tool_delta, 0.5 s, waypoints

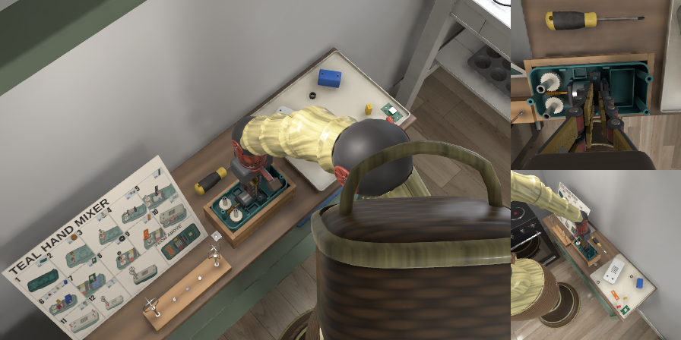R -15 1303 543, 0 100 1, 76 0 65, 7. Base. Camera 1439, -1 91 41, 100 1 0

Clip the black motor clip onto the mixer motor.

R499500497500500500493 B500500500
